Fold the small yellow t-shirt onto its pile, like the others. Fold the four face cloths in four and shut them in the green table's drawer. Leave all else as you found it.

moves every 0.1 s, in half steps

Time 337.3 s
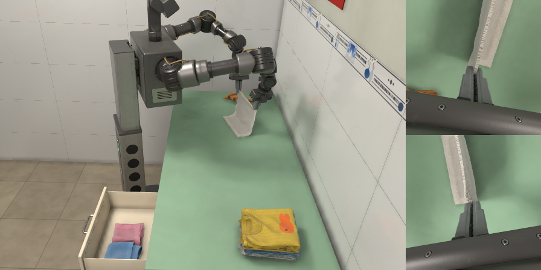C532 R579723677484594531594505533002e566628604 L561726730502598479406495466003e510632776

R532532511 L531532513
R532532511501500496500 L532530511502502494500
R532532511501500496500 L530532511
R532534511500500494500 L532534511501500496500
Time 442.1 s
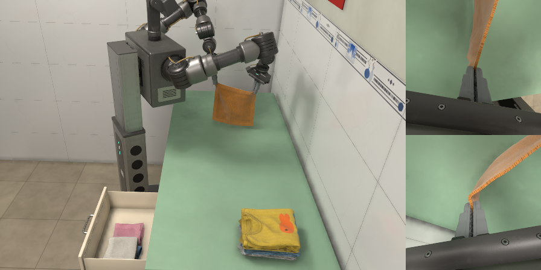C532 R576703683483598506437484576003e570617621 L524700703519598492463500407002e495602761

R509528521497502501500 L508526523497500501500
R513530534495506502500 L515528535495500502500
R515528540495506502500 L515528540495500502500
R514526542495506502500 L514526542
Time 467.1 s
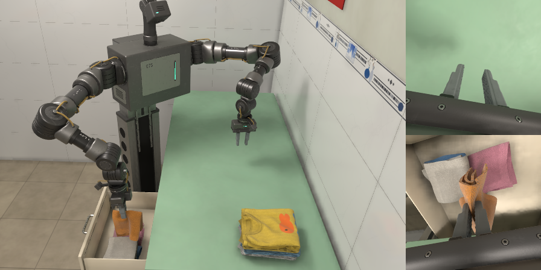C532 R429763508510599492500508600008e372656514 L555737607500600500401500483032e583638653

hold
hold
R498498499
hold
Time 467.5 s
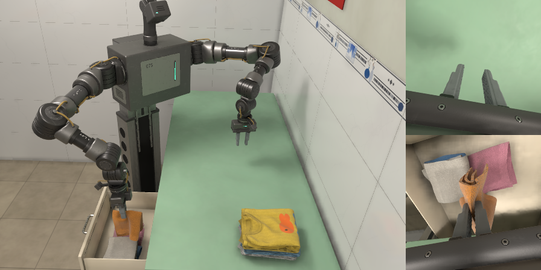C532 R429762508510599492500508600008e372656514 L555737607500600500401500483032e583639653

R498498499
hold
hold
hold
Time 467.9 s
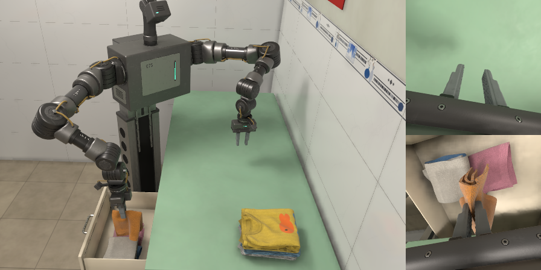C532 R428762508510599492500508600008e372656514 L555737607500600500401500483032e583639653

R500500500
hold
hold
hold
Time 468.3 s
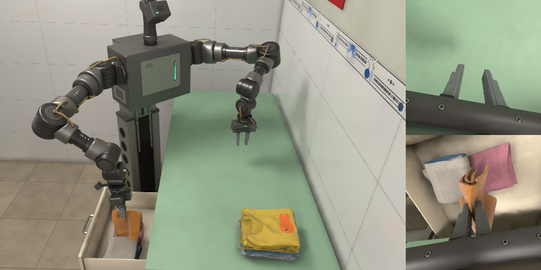C532 R428762508510599492500508600008e372656514 L555737607500600500401500483032e583638653

hold
R499498492487500500500
R498498483477500499500
R498496480469500500500
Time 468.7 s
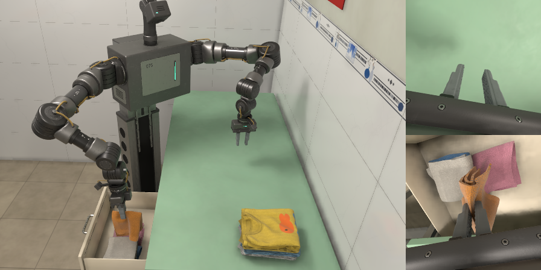C532 R428762507510598485500515599008e372656514 L555737607500600500401500483032e583638653

R497496479469500500500
R498496480469500500500
R498498483469500500500
R499508502474500500500
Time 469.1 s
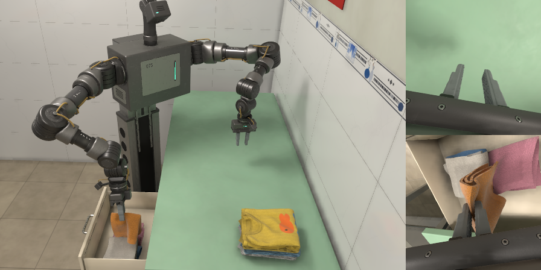C532 R428762503510594466500534594008e372658514 L555737607500600500401500483032e583638653

R499518523482500500500
R499524536487500500500e512536502
R501524540490500500500e507542504
R501524540492500501500e510540500
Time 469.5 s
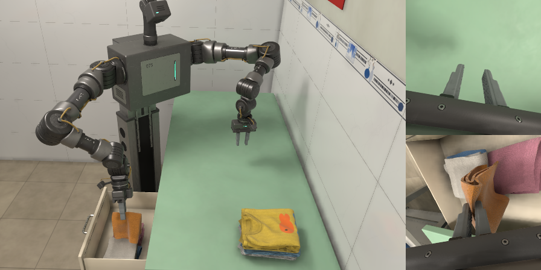C532 R428766508510590457500543590008e374664515 L555737607500600500401500483032e583638653

R501522540493500499500
R501522540493500499500
R501522540494500501500
R499524538
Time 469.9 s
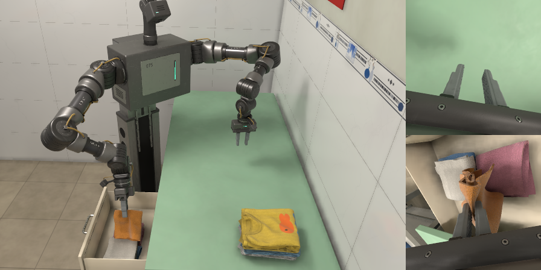C532 R428770516510588454500546589008e378670515 L555737607500600500401500483032e583638653

R502524535
R499526536
R500526534
R499530530
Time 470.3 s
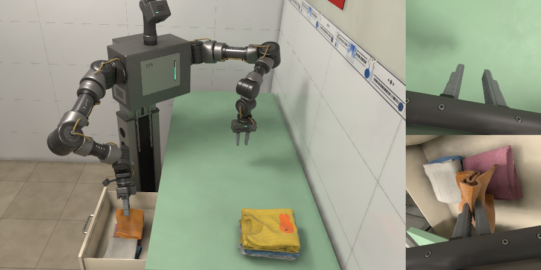C532 R428775522510588453500547588008e382676516 L555737607500600500401500483032e583638653

R500534526500500500500
R499534523501500498500
R499534523503500500500e509520505
R500534518503500500500
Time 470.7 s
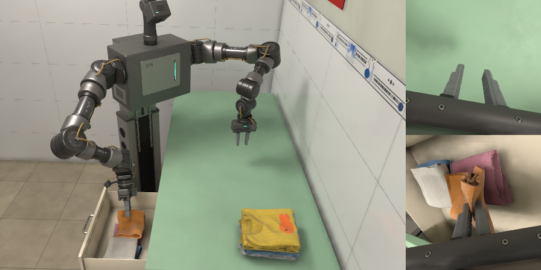C532 R428781527510588454500546589008e384681517 L555737607500600500401500483032e583638653

R501534514504500501500e496522507
R500534513506500499500e480526512
R498532512506500499500e483524512
R500530510
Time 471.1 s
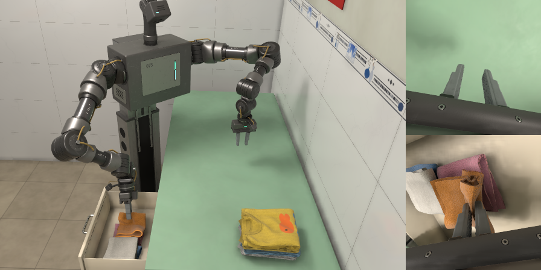C532 R428788530510590458500543590008e382685519 L555737608500600500401500483032e583639653

R501526506503500500500
R502524504503500500500
R500522503503500500500
R500514503
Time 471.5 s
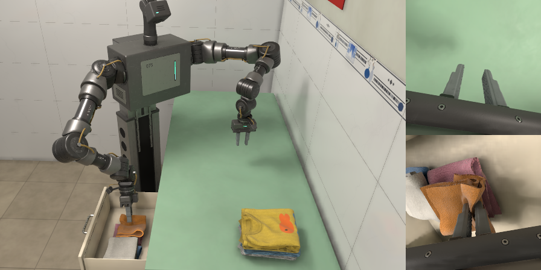C532 R428792531510591459500541591008e383688520 L555737608500600500401500483032e583638653

hold
R500502500
hold
hold
hold
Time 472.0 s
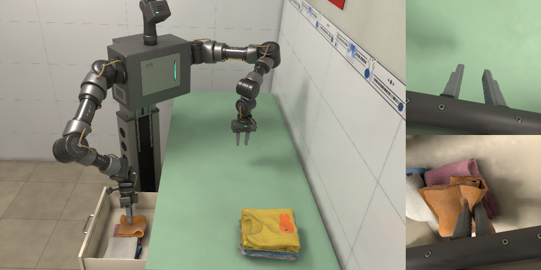C532 R428794531510591459500541591008e383688520 L555737608500600500401500483032e583638653

R499494504508500499500
R501488508514500499500
R501482511518500500500
R500482513520500501500
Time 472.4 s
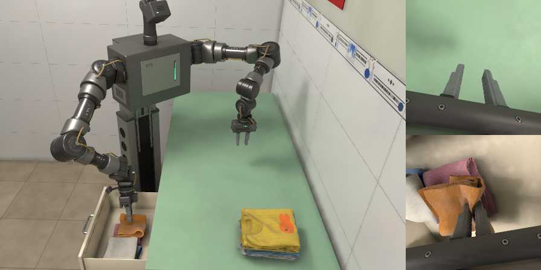C532 R428792532511593466501535594008e381686519 L555737607500600500401500483032e583638653

R500486516520500501500
R499492517521500499500
R499494520521500499500
R501496521521500499500
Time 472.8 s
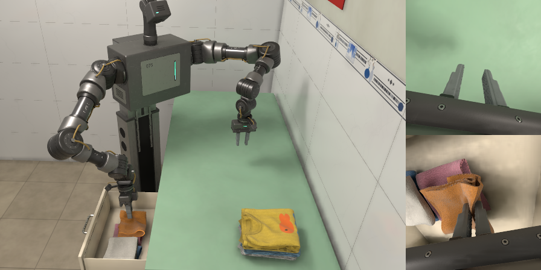C532 R428790535510597476500524597008e379683518 L555737608500600500401500483032e583638653

R501500521518500500500
R500504518516500500500
R500508518513500500500
R500508518513500500500
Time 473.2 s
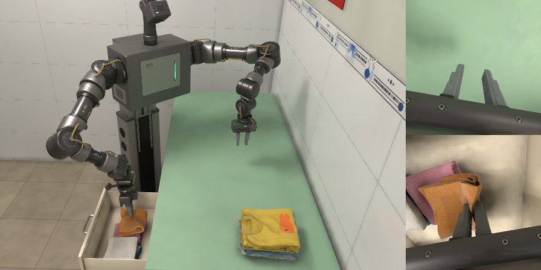C532 R428790539511599488501512599008e379682518 L555737607500600500401500483032e583638653

R500506513
hold
hold
hold
R499496507493500499500
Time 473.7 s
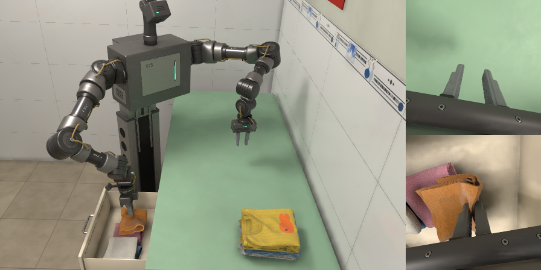C532 R428791540511599491500509600007e379682518 L555737607500600500401500483032e583638653

R500492513486500501510
R500490516489500501503
R501492514494500501509
R501496511500500500500
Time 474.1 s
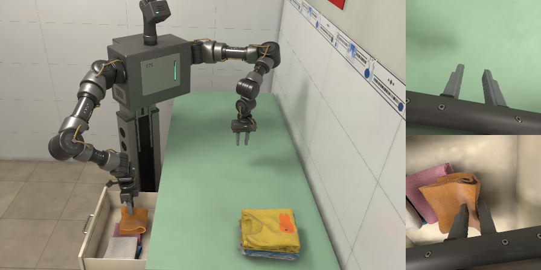C532 R428790543510598485501515599016e380684519 L555737608500600500401500483032e583638653

R500498513503500500505
R500498513506500499500
R500498516508500499500
R500498516508500499500e504494498
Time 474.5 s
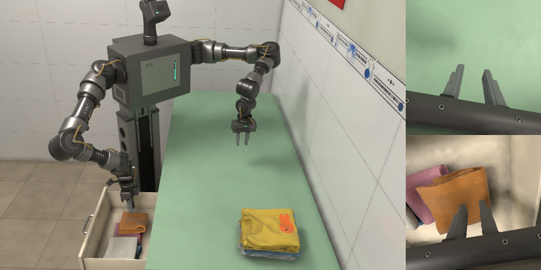C532 R428789545510599487500513599021e380684519 L555737607500600500401500483032e583638653

R500500516508500499500
R500500516508500499500
R500496516510500500500
R498476512509500502500
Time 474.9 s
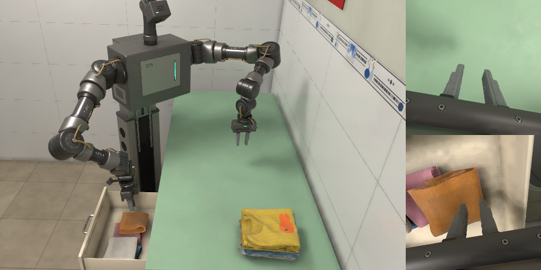C532 R428789548511599494501506600021e380683518 L555737607500600500401500483032e583638653

R499454504506500505504
R500440500505500507500
R501438496503500505505
R496438486504500501500
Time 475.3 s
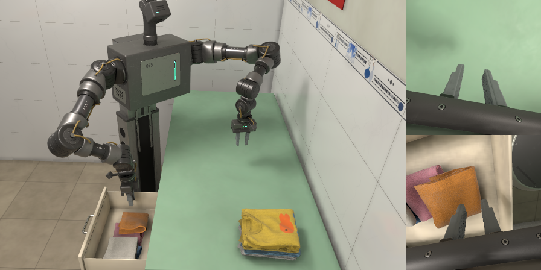C532 R428781549508600497500503600026e381677516 L555737607500600500401500483032e583638653

R488440474
R483440465503500497500
R482440462503500497505
R484438463503500497500e451446503
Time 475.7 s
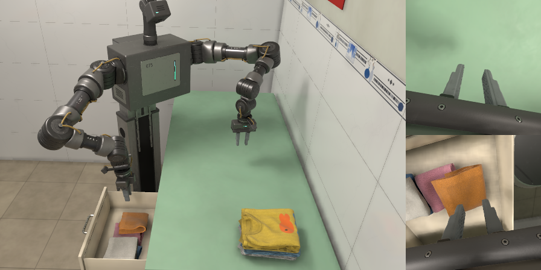C532 R425768543509600499500501600031e373667516 L555737607500600500401500483032e583638653

R484442466e455452504
R489462478501500498500e471468504
R495484491
hold
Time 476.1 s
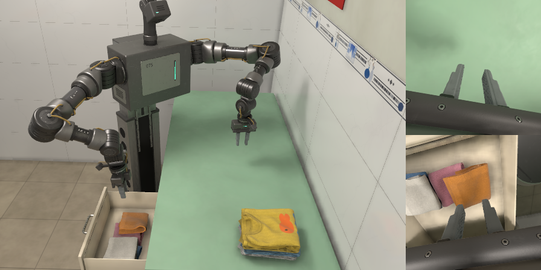C532 R423760538511599500500500600031e367661516 L555737608500600500401500483032e583639653

hold
hold
R488498490495486496500
R473496480494472492500
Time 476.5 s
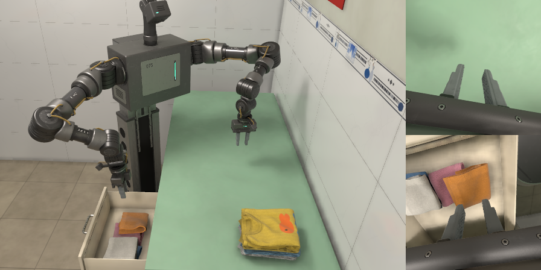C532 R423760538511599500498500600031e366661517 L555737607500600500401500483032e583638653

R459494474492462491500
R459496474491462490500
R462496474491460490500
R464496475491462490497
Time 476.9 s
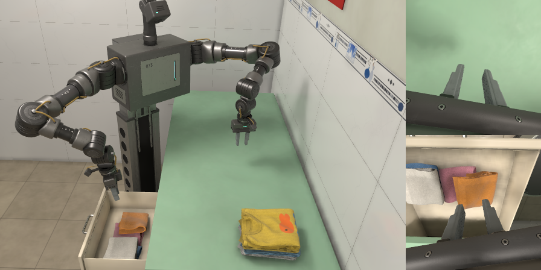C532 R415759533518598498474507596031e351659523 L555736607500600500401500483032e583638653

R462494474492460491500
R462494474492462491500
R462494474492460488500
R462496474492460488500
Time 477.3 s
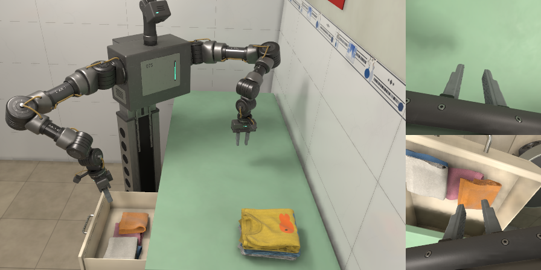C532 R408758528525597498451514586028e339657531 L555737608500600500401500483032e583638653

R464496475491460490500
R464496475491462490500
R461500478489462488500
R456506481486464486500
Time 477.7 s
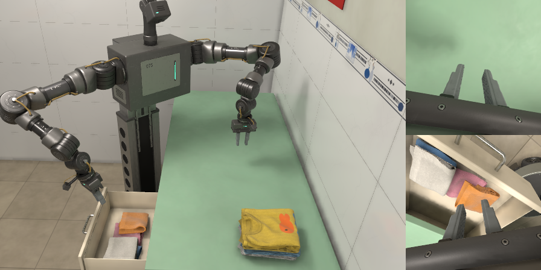C532 R402757523532595500432523570028e330656538 L555737607500600500401500483032e583638653

R453510484482464485500
R453512484482464485500
R455512486482464485500
R456512484483464483500
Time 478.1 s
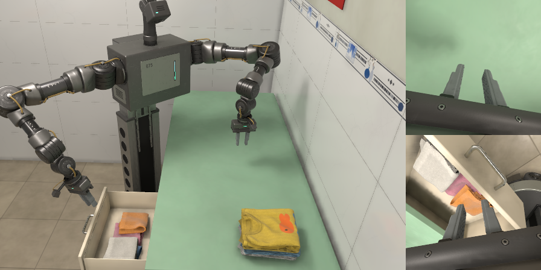C532 R393759520542591498421537549028e324654545 L555737608500600500401500483032e583638653

R455510486483466483500
R454510483483466483500
R454510483483466483500
R457516486483466483500
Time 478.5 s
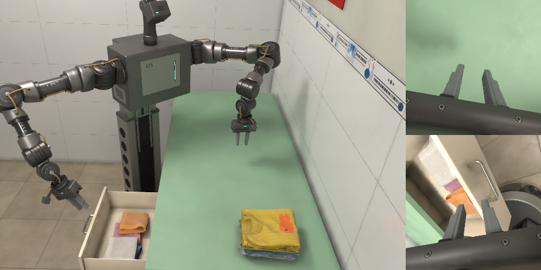C532 R384762517552585499418550526028e321653548 L555737608500600500401500483032e583638653

R468530492483470486500
R478550498486476489500
R487560500488482490500
R489560501488484490500
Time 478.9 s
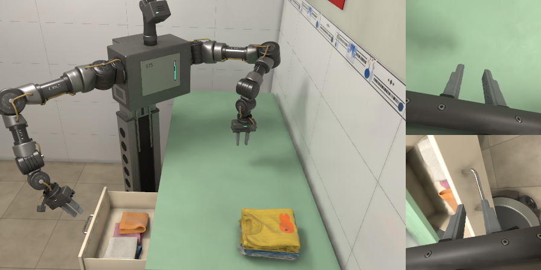C532 R379768516558581500419558508028e325656544 L555737608500600500401500483032e583638653

R492540501
hold
hold
hold
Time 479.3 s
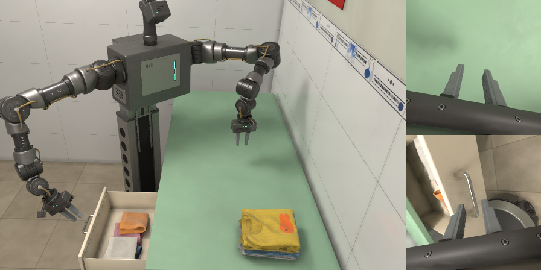C532 R378775516562579500421562500028e328659541 L555737607500600500401500483032e583638653

R518522500
R535544498
R540548499e533542476
R528534500
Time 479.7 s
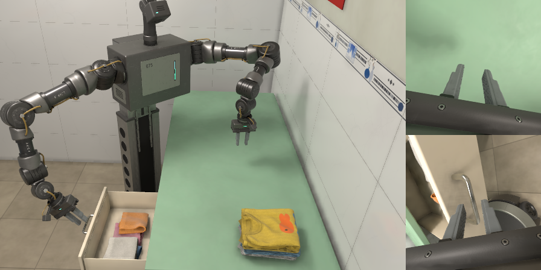C532 R383781516562579500421562501028e333664537 L555737607500600500401500483032e583638653

R517524501
R514518502
R510512500
hold
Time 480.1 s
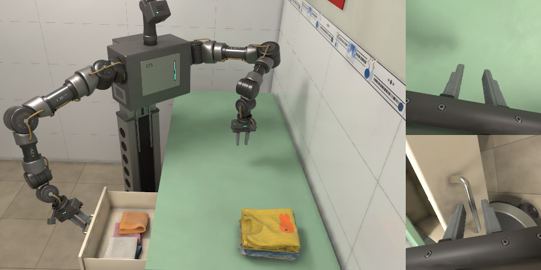C532 R386784516561579500421561501028e335668536 L555737608500600500401500483032e583638653

hold
R500500500500500500472
hold
hold
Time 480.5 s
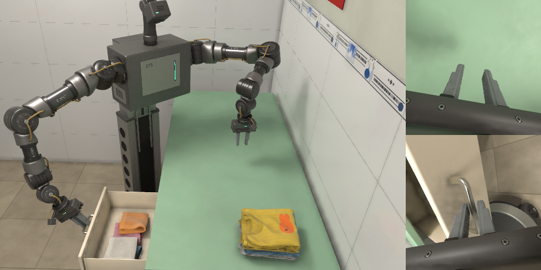C532 R386784516562579500421562501010e335668535 L555737608500600500401500483032e583638653

hold
R499500502500500500500
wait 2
R504500501
R513500500
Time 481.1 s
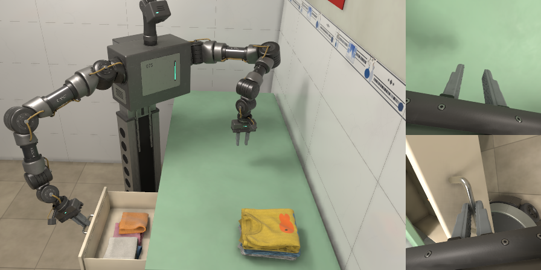C532 R386784516561579500421561500010e335668535 L555737608500600500401500483032e583638653

R523500501
R537500499
R552500499
R564500501
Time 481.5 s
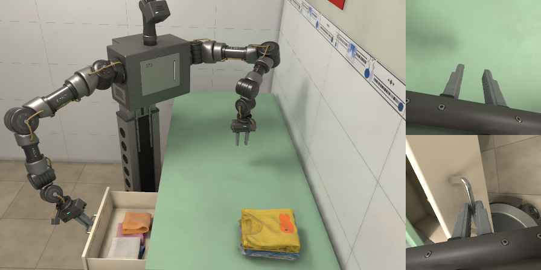C532 R391784516561579499421561500010e336668535 L554736607500600500401500483032e583638653

R572500500
R577500501
R580500501
R581500500
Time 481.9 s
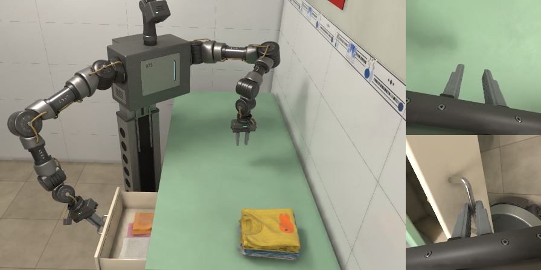C532 R403784516560580499420560500010e340670532 L554736608500600500401500483032e583638653

R582500501
R582500501
R584500499
R582500501
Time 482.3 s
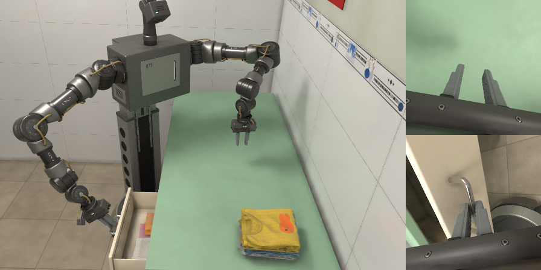C532 R416784516561580499420561500010e346673529 L555736608500600500401500483032e583638653

R582500501
R582500501
R582500501
R580500501e548516480
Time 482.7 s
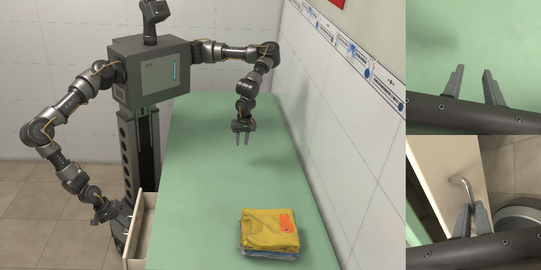C532 R429784515561580499420561500010e352676526 L555736608500600500401500483032e583638653

R577500501e551516480
R572500500
R567500501
R562500500
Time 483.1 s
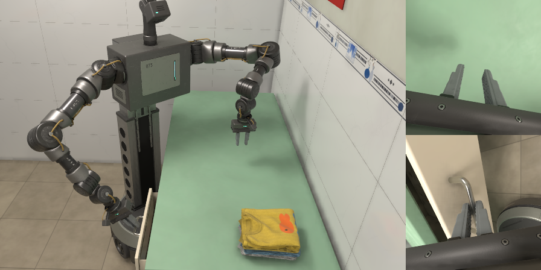C532 R440784515561580499420561500010e360678523 L555736608500600500401500483032e583638653

R556500502
R551500501
R543500502
R538500501
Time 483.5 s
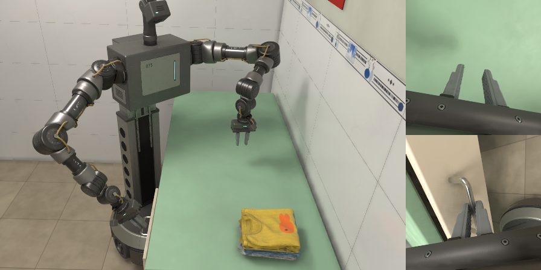C532 R447784515561580499420561500010e365680521 L555736608500600500401500483032e583638653

R536500501
R533500501
R530500501
R527500502
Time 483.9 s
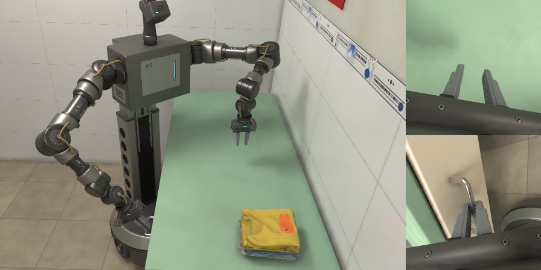C532 R450784515561579500421561500010e368681521 L555736608500600500401500483032e583638653

R524500502
R523500501
hold
hold
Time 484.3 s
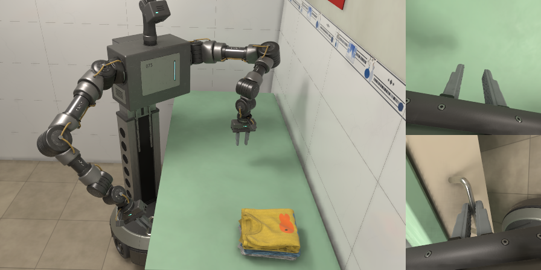C532 R452784515561579500421561500010e369681520 L554736608500600500401500483032e583638653

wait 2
R509500502
R503500503501500498518
R502500501
hold
R500500500
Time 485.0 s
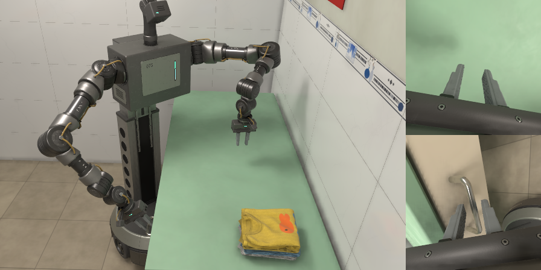C532 R453785516561579500421561500028e370681520 L555737608500600500401500483032e583638653

R496498499
R484484500 L498500499
R472466500
R456448500
